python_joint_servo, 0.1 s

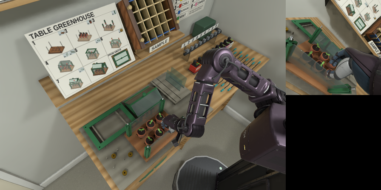R joints 123 -2 -126 114 83 -78 140, 440 17 170, 2 -8 -100, 85 -52 6, 20, tips 13 23 105, 20 56 105, 5 56 105, -8 34 55, -18 32 50. Torso joints 697. Base. Camera 433 410 926, 20 -57 -80, -94 -35 2
arm.servo_j([2.148, -0.032, -2.197, 1.986, 1.456, -1.362, 2.446])
arm.gripper.move(0.020)
arm.move_thumb(0.013, 0.023, 0.105)
arm.move_index(0.020, 0.056, 0.105)
arm.move_middle(0.005, 0.056, 0.105)
arm.move_ring(-0.008, 0.034, 0.055)
arm.move_little(-0.018, 0.032, 0.050)
torso.move(0.697)
base.move(0.000, 0.000, 0.000)

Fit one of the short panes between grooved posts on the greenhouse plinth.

arm.servo_j([2.226, 0.130, -2.266, 2.131, 1.331, -1.245, 2.315])
arm.move_thumb(0.013, 0.023, 0.104)
arm.move_index(0.021, 0.056, 0.105)
arm.move_little(-0.017, 0.032, 0.050)
